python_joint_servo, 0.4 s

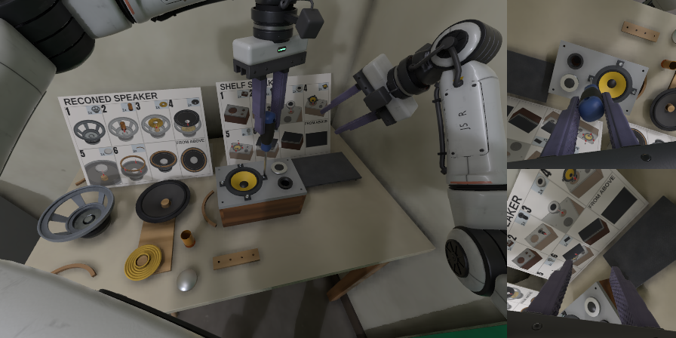R joints 63 3 -19 72 -136 96 55, 652 -34 251, 37 51 -78, -27 -74 -62, 57. L joints 111 22 -93 75 -72 100 -71, 513 113 292, 0 0 -100, -82 57 0, 33. Torso joints 365. Base. Head 18 46. Camera 146 25 535, 66 22 -72, 31 -95 0
right.servo_j([1.105, 0.055, -0.333, 1.261, -2.373, 1.679, 0.958])
right.gripper.move(0.057)
left.servo_j([1.935, 0.391, -1.619, 1.317, -1.264, 1.742, -1.236])
left.gripper.move(0.033)
torso.move(0.365)
base.move(0.000, 0.000, 0.000)
head.move(0.318, 0.801)

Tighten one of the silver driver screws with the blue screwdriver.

right.servo_j([1.102, 0.055, -0.333, 1.261, -2.374, 1.676, 0.957])
left.servo_j([1.887, 0.392, -1.552, 1.318, -1.317, 1.779, -2.097])
left.gripper.move(0.001)
torso.move(0.366)
head.move(0.317, 0.801)
